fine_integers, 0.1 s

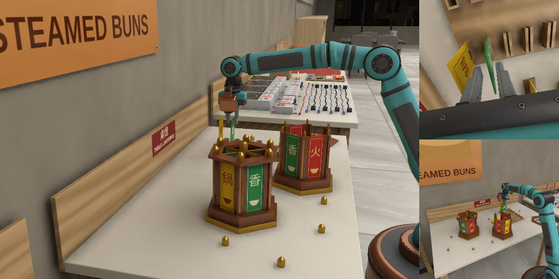R 882 -4 147, 0 0 -100, -100 -7 0, 23. Camera 417 1602 580, 32 -90 -29, -94 -33 0
88197,-357,14730,-23010,21366,51,2301

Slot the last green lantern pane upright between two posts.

88194,-367,13848,-23011,21364,49,2301
